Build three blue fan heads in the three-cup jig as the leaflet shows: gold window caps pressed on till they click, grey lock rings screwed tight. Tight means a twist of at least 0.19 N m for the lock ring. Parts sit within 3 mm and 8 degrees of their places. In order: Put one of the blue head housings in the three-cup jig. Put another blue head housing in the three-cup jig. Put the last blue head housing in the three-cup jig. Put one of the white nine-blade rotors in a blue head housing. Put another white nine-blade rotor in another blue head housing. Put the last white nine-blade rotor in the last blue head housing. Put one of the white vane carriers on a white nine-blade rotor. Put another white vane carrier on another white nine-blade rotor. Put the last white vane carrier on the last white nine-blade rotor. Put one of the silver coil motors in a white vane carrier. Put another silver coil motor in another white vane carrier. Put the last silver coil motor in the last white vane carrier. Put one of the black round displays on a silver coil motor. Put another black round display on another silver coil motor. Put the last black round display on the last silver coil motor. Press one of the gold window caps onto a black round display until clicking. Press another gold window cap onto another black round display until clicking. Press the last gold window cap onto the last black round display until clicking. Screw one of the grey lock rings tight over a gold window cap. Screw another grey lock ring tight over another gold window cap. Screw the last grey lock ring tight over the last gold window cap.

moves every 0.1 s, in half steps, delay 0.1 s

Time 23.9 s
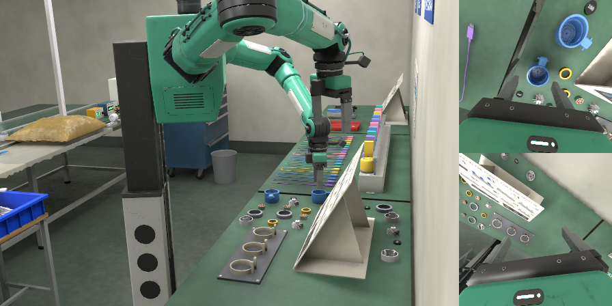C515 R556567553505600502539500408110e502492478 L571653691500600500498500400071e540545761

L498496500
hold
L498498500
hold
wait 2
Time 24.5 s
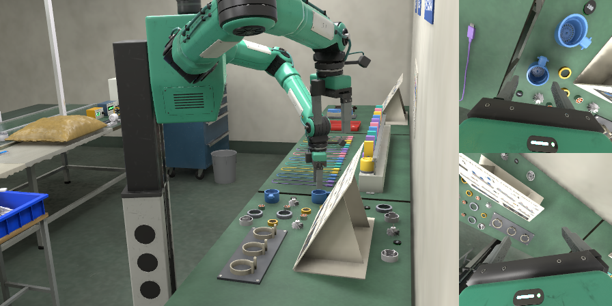C515 R556567553505600502539500408110e502492478 L571652691500600500497500400071e540545761

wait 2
L500510496
L499520490
L499530490
L500534494
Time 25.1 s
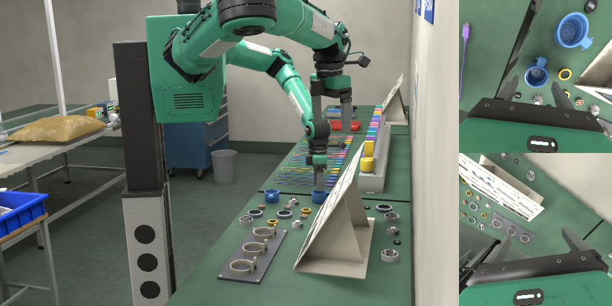C515 R556567553505600502539500408110e502492478 L571656689500600500497500400071e541547759

L498530498
L498520500
L498510500
hold
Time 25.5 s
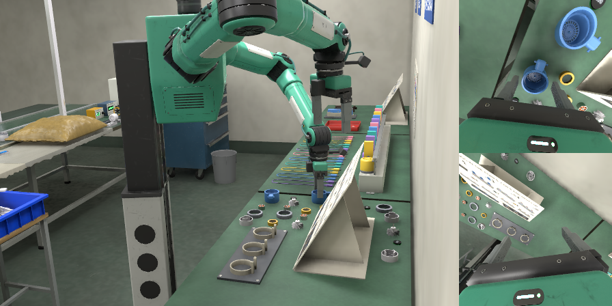C515 R556567553505600502539500408110e502492478 L571661689500600500498500400071e542550758

hold
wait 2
L498498502500500500460
L498498502500500500460
L498498500500500500460
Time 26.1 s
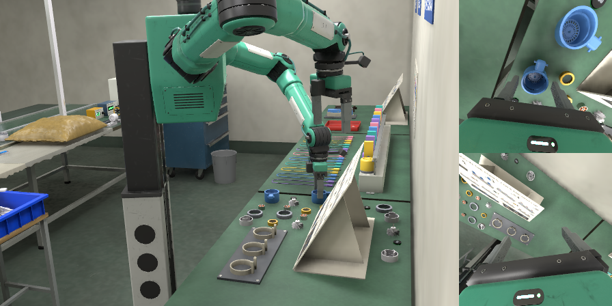C515 R556567553505600502539500408110e502492477 L571661689500600500498500400055e542550757

L498500500500500500490
L496490498500500500490
L494474492500500498490
L483464475
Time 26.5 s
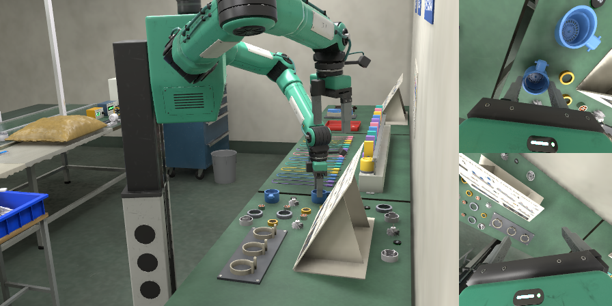C515 R556567553505600502539500408110e502492478 L571659688500600500498500400055e542549758

L463462450500504500500
L448468429500506502500e526502469
L443474417500506500500e532510456
L441480413500506500500
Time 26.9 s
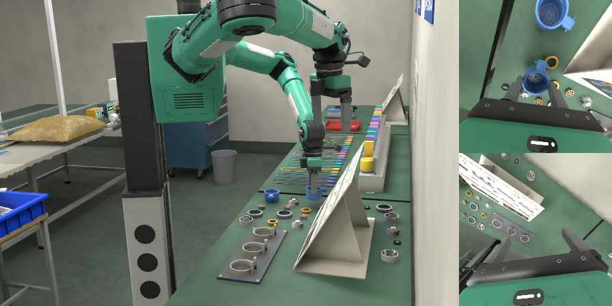C515 R556567553505600502539500408110e502492478 L562652675500600500494500400055e546549753

R498498500 L439484413500506500500
L439486413500506500500
L437486413498506500500
L439486415498506500500
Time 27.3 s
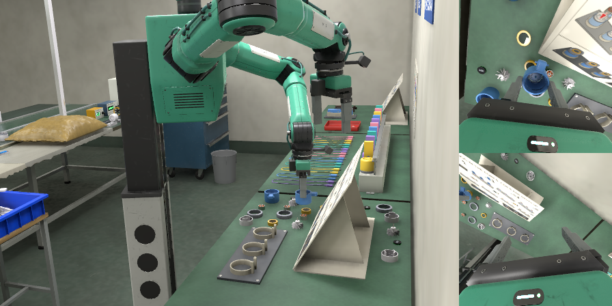C515 R556567553505600502539500408110e502492477 L550649656501600500490500401055e552556740

L441486419500506502500
L444488421500506502500
L446488421500506500500
L443490419500506500500
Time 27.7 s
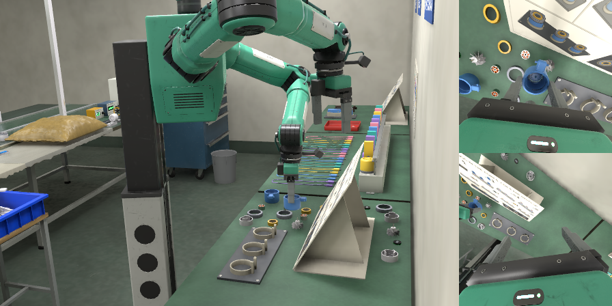C515 R556567553505600502539500408110e502492478 L538647639500600500486500401055e556562725

L441492417500506500500
L444496421498506500500
L450502431498506498500
L459506444
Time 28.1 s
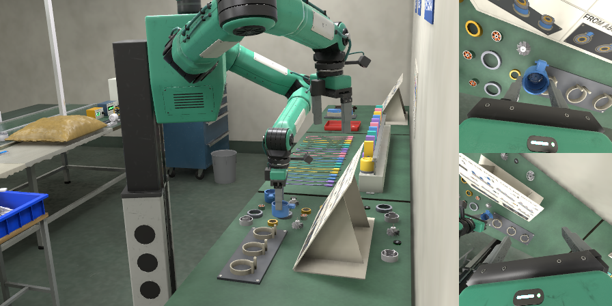C515 R556567553505600502539500408110e502492478 L528646624500600500482500402055e558567710

L470506460500502500500
L483506477500502500500
L492502492
hold
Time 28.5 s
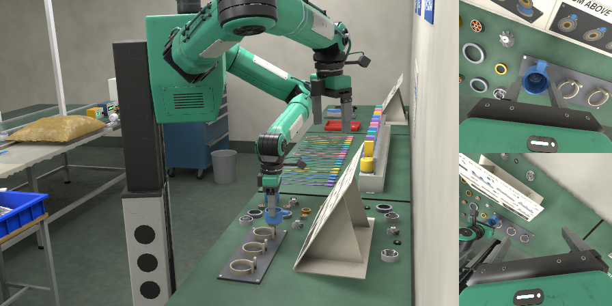C515 R556567553505600502539500408110e502492478 L523648616500600500480500402055e557571700

L498498502
hold
hold
hold
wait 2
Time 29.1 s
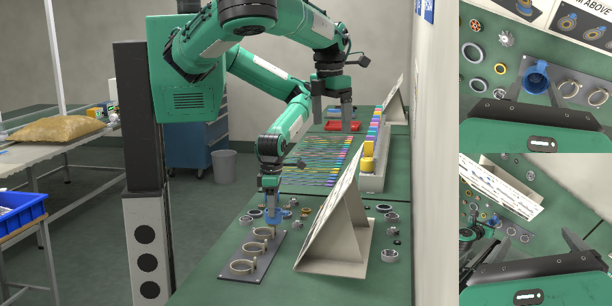C515 R556567553505600502539500408110e502492478 L523648616500600500480500402055e557571699

hold
hold
L498500504
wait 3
L484498503
L470500506
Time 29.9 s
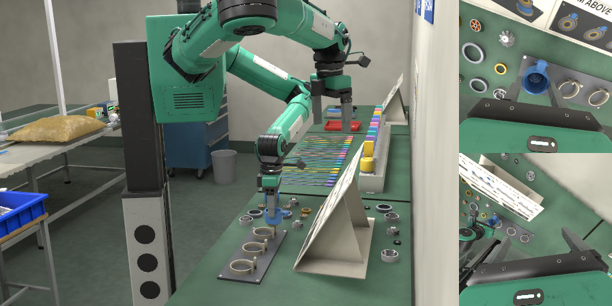C515 R556567553505600502539500408110e502492478 L523648616500600500480500402055e557571700

L464500506
L470502506
L480504505
L488508505
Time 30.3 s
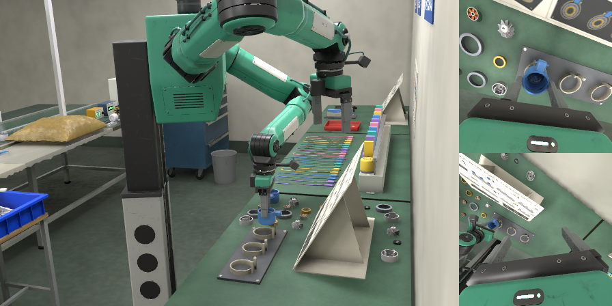C515 R556567553505600502539500408110e502492478 L517648617500600500480500402055e556574699

L492514504
L496520502
L498524502
L498526502
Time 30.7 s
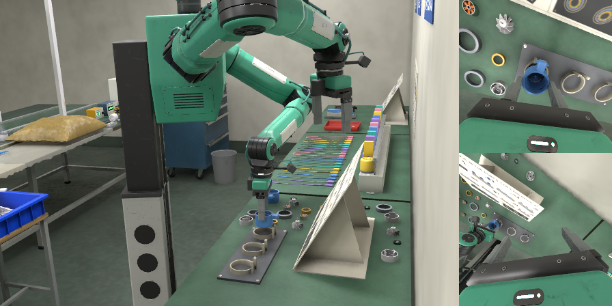C515 R556567553505600502539500408110e502492478 L516652617500600500480500402055e555575698

L498526502
L498526502
L498524502
L498522502
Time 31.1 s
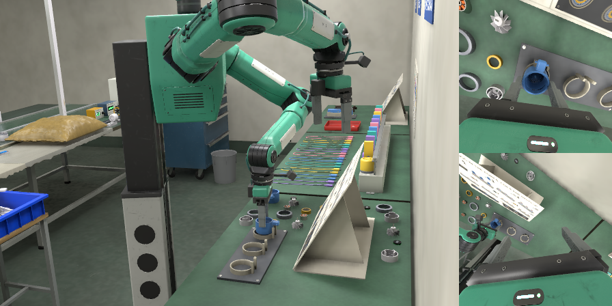C515 R556567553505600502539500408110e502492478 L515658617500600500480500402055e553578698

L502516504500500500500
hold
hold
hold
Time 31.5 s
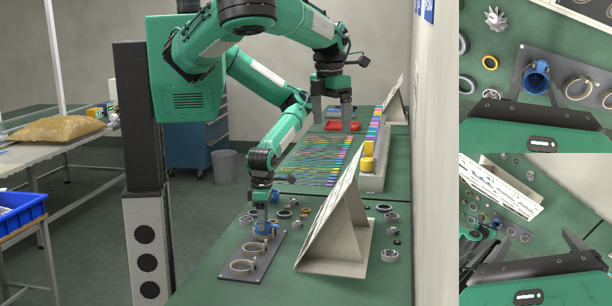C515 R556567553505600502539500408110e502492478 L515659617500600499479499402055e552578698

hold
L502504504502500500511
hold
hold
L496498502
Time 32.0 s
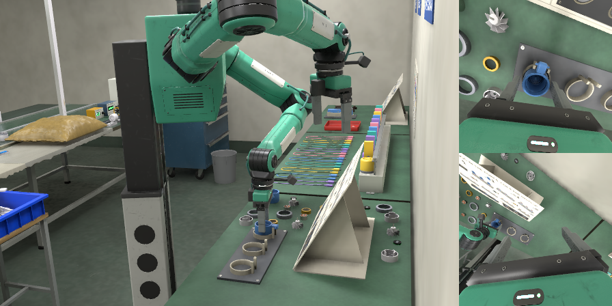C515 R556567553505600502539500408110e502492478 L516660617500600500479500402066e552579698

R497502512500500500461 L496488502
R500508530500496498500e533500514 L498470502
R507518554500492498500e561510525 L503456514498494500500
R512530579500486498500e588508539 L504454536500484500500
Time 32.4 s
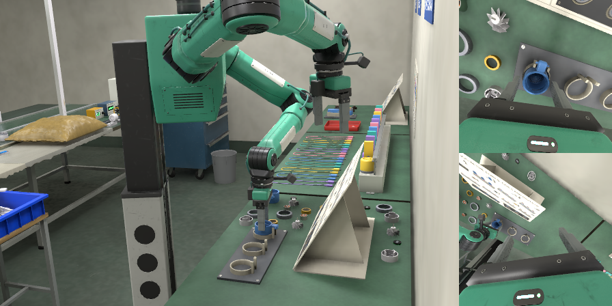C515 R556568557505600502541500409077e508492480 L516656617500600500480500402066e554577699

R515536597502484498500e603492558 L508464566500470500505
R516538605502482498500 L513478593500456500500
R514538607502482498500 L514492611500448500500
R512538606502482498500 L514500615500446500500
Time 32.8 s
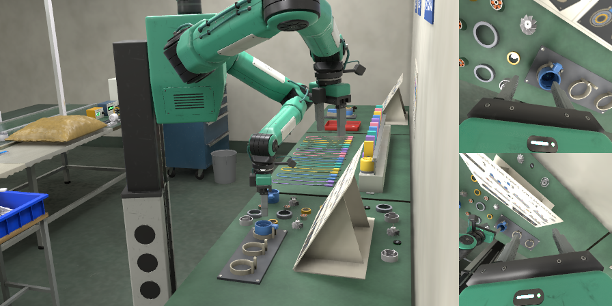C515 R560576576506600503551500414071e531490495 L518650632500600500505500400071e551574719

R514538603502482498500e595504593 L514504613500446500500
R514540601502482498500e587506595 L514504613502446500500
R516540603504482496500e580516598 L514504613502446500500
R516538603504484496500e572526600 L516506613500446500500
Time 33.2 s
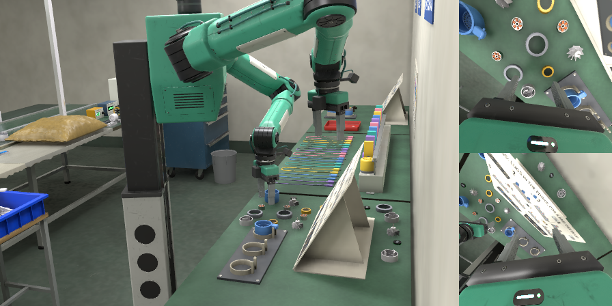C515 R563585597506600504562500421071e549492515 L521651656500600500543500410071e540570746

R516538603502482498500e566528599 L516506613500446500500
R514540603502482498500e558532601 L514506613500446500500
R514540603504482498500e550538599 L514506607502450500500
R516540601504482498500e541538598 L513506599502454500500
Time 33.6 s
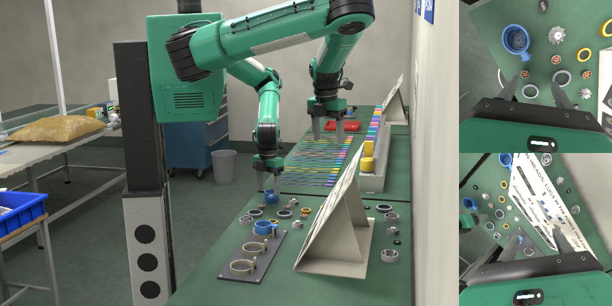C515 R566592617507600506570500429071e559496531 L525652677500600500571500429071e527563764

R517538599504482498500e533536598 L512502579500460500500
R517540599504484498500 L507502558500470500500
R515540599504484496500 L504500534500484500500
R517540597502482496500 L501500514502494500500
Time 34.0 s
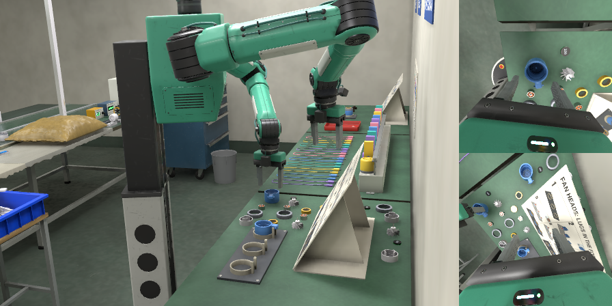C515 R570602641506599509579500439071e568507556 L527653696500600500589500454071e513554777

R519544595502482498500e511548594
R519548595504486498500e505550594
R525556587504490498500
R532568572502496498500
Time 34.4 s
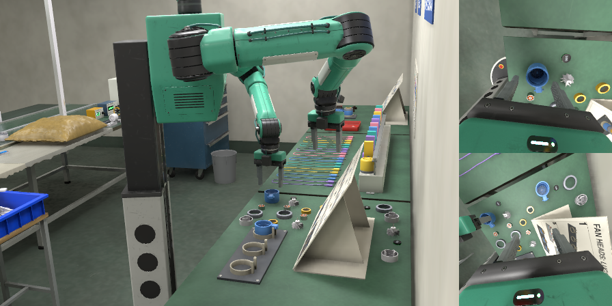C515 R574612662506599511586500449071e569518575 L527653697500600500589500455071e513554777

R541578554502506498500
R548586539502514498500
R554590527502520498500e483574553
R553592521500524498500e477578549
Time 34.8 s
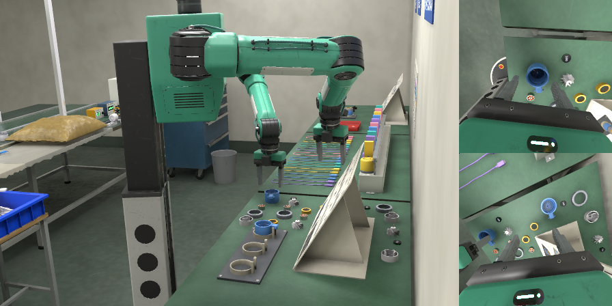C515 R582627673507599511584501446071e567530585 L527653697500600500589500455071e514554777

R551586517500526496500e472594542 L498498498
R547582513500524498500
R540566508500520498500
R528546504500514498500
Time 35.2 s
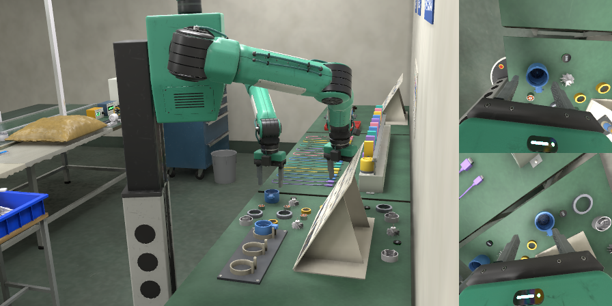C515 R594647678509599510572501431071e560551596 L527653697500600500589500455071e514554777

R518526501500508498500
R508510498
R502500496
hold
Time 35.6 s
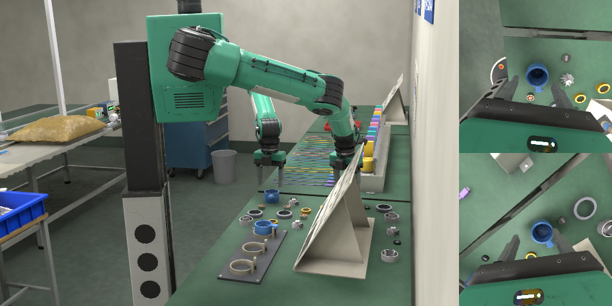C515 R597653679510599509569500427071e558554599 L527653697500600500589500455071e514554777

hold
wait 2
R500498494 L498498496
L498498494
hold
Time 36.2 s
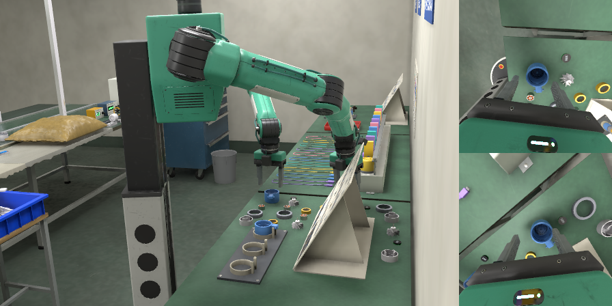C515 R597653678510599509569500427071e558554598 L527653697500600500589500455071e514555777

hold
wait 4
L502508498
L504518496
L504528496
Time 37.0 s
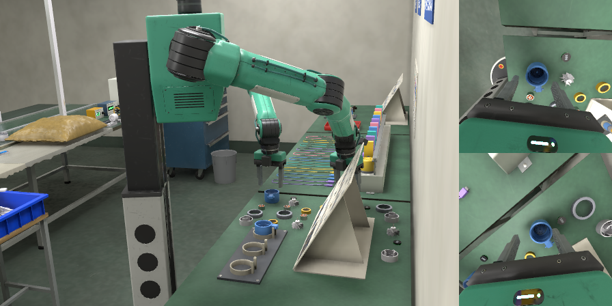C515 R597653678510599509569500427071e558554598 L528654696500600500589500455071e514555776

L502532496
L500528498
L500518498
L498508498
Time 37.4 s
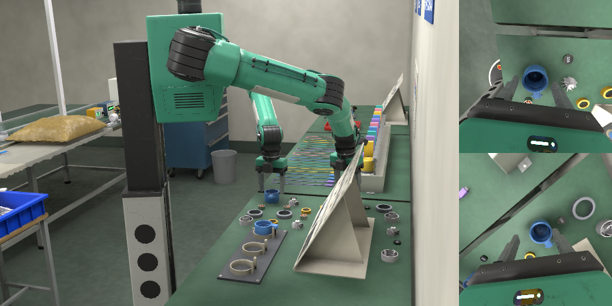C515 R597653678510599509569500427071e558554598 L529661696500600500589500455071e515559774

hold
L498498498
hold
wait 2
L498498498500502498460
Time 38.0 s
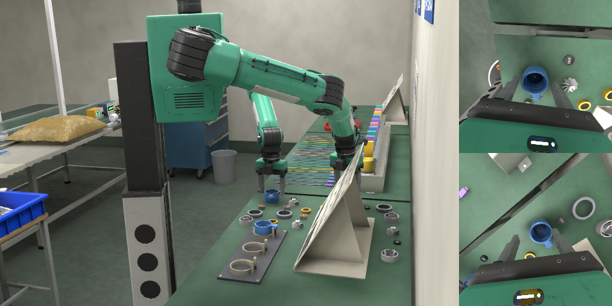C515 R597653678510599509569500427071e558554598 L529661696500600500589500455071e515559774

L498498498500502498460
L498498498500500500460
L498500498500500500490
L498490494500498500490
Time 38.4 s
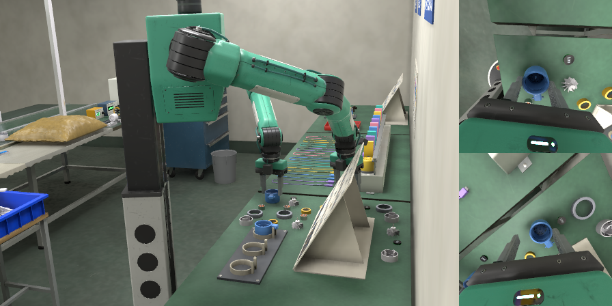C515 R597653678510599509569500427071e558554598 L529661696500600500589500454055e515559774

L495474488500496500490
L490462466500486500500
L479460437500474500500e525522475
L471468413500466500500
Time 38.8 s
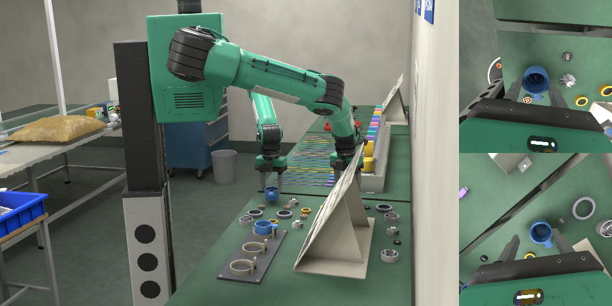C515 R597653678510599509569500427071e558554598 L527656692500600500592500461055e517560772

L471474405500462500500
L471480401500462500500
L469482404500462500500
L469484404500462500500
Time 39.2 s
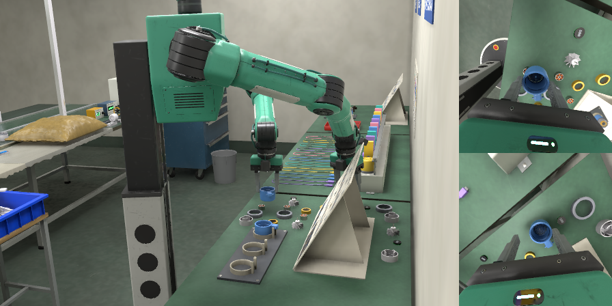C515 R597653678510599509569500427071e558554598 L522652674500600500599500484055e522570763

L469484404500462500500e521568417
L471484403500462500500e517566411
L471484403500462500500e509564407
L471484403500460500500
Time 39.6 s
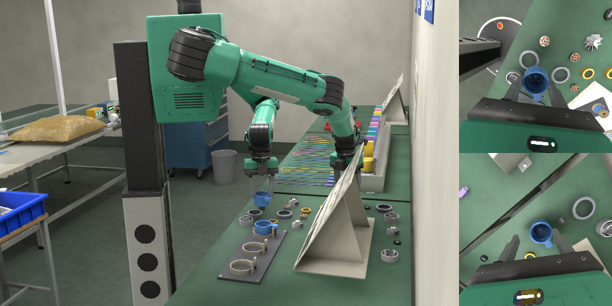C515 R597653678510599509569500427071e558554598 L516648652500600500599500515055e526589741

L469486402500460500500
L469488404500462500500e504546398
L471488405500464500500e532520392
L473490405500464500500e550498389
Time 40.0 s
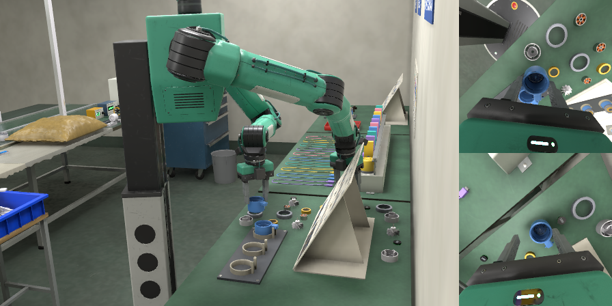C515 R597653678510599509569500427071e558554598 L510646634500600500592500539055e526598725

L473494407500464500500e552486387
L471500407500462500500e534490392
L471506409500462500500e520492395
L471508411500464500500e499504406
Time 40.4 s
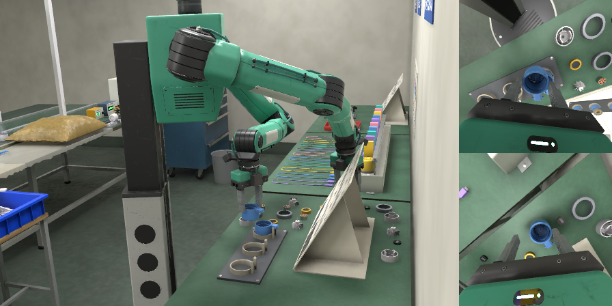C515 R597653678510599509569500427071e558554598 L505645615501600500578500562055e535597701

L475510417500468502500e495500414
R498498498 L480510433500474502500e496496430
L485508451500480500500e495498452
L490506470498488500500
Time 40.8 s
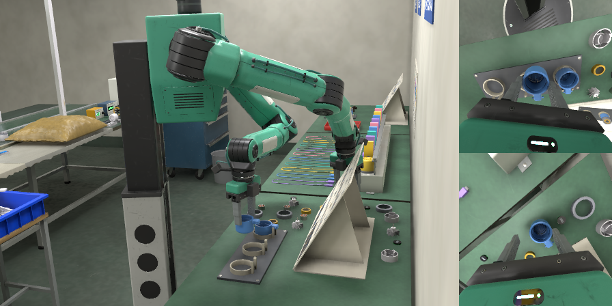C515 R597653678510599509569500427071e558554598 L500648597500600501561499580055e534597681

L495502486
hold
hold
hold
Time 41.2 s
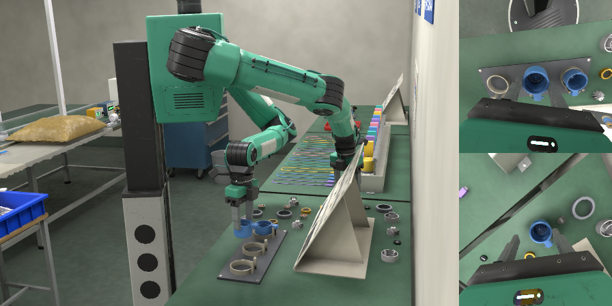C515 R597653678510599509569500427071e558554598 L499648594500600500558500582055e534597680

hold
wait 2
R500500494 L512500491
R501504490 L523500483
R503510486502502498500 L529500480
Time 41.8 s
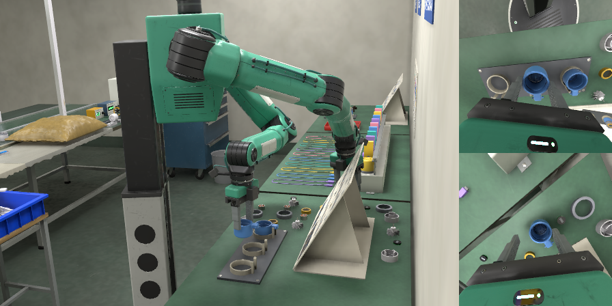C515 R597653677510599509569500427071e558554598 L500648593500600500558500582055e534597679

R503516486 L525502483
R501524490 L517504487500500498500
R498528496 L510508491
R496526498 L502512498
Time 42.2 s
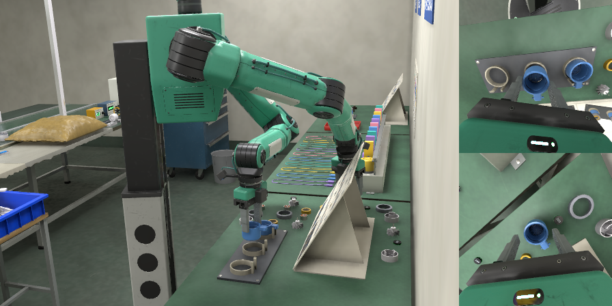C515 R598657675511599510568500427071e557558597 L506649590500600500558500582055e535596677

R498520498 L500518500
R500510500 L498524500
R498504500 L498528498
L498528500
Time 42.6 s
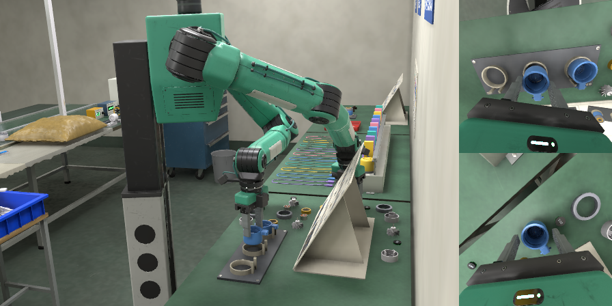C515 R598661675511599510568500427071e556560598 L506653590500600500558500582055e534596677

L498528500
L498524500
L498520500
L498514502
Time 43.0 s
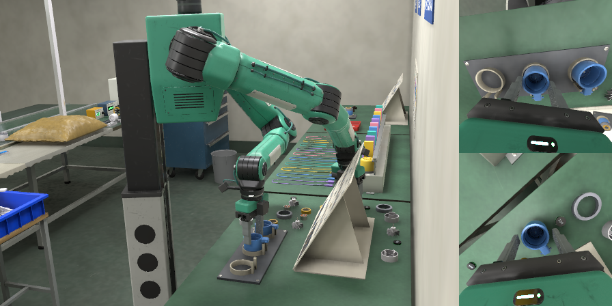C515 R598661675511599510568500427071e556560598 L506658589500600500558500582055e533598678

hold
hold
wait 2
R498496500
hold
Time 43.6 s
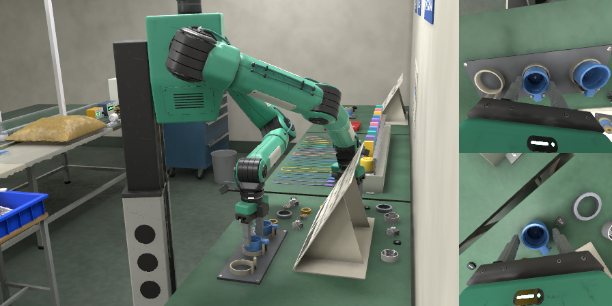C515 R598661675511599510568500427071e556560598 L506659589500600500558500581054e533598678

R498496502
hold
hold
hold
R498498500500500500460 L498506502502500500511
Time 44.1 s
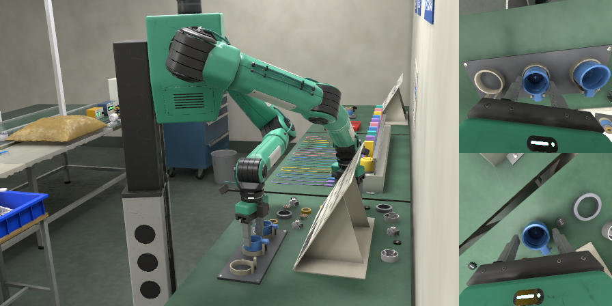C515 R598661675511599510568500427071e556560598 L506659589500600500558500581054e533598678

R498498500500500500460
R498496500500500500460
R498498500500500500490
R498498500500500500490 L498488500
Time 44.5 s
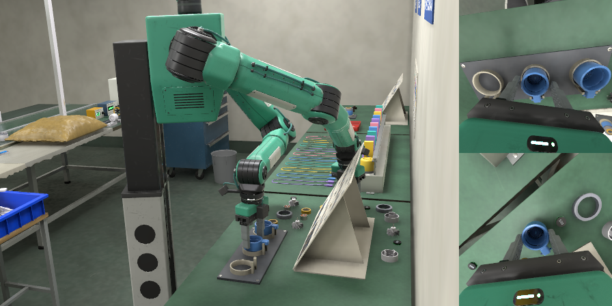C515 R598661675511599510568500427055e556560598 L506660590500600500558500581065e532598678

R498498498500500500490 L498472500
R496486498 L501460510
R492468498500498500500e513474487 L503454526
R478444497500490498500e526452471 L507458554500498500464
